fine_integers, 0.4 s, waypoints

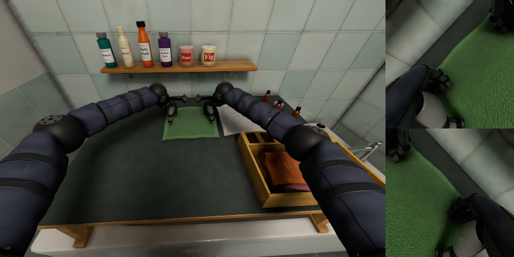R 755 -83 17, 3 0 -100, 97 25 2, 62, tips 15 8 124, 21 85 125, 4 85 125, -13 83 121, -27 85 109. L 747 103 17, 2 1 -100, -99 15 -2, 61, tips 15 -8 125, 21 -84 125, 4 -85 125, -13 -84 122, -27 -84 111. Base. Head 0 40. Camera 133 0 462, 77 0 -64, 0 -100 0
75528,-8295,1704,19146,24642,231,6183,1454,806,12431,2091,8452,12518,361,8526,12534,-1278,8289,12132,-2750,8471,10931,74682,10335,1691,-20366,23649,-162,6115,1477,-849,12472,2100,-8436,12541,446,-8492,12530,-1284,-8386,12185,-2673,-8363,11072,0,0,0,-8,7006

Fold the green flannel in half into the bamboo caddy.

75595,-8289,1185,19146,24629,257,3771,1624,2552,12345,2089,7490,12520,362,8022,12482,-1277,7756,12132,-2752,8037,10924,74773,10419,1157,-20311,23610,-232,3034,1557,-2924,12264,2104,-7178,12423,447,-7637,12404,-1283,-7560,12185,-2712,-7753,10936,0,0,-1,10,7030
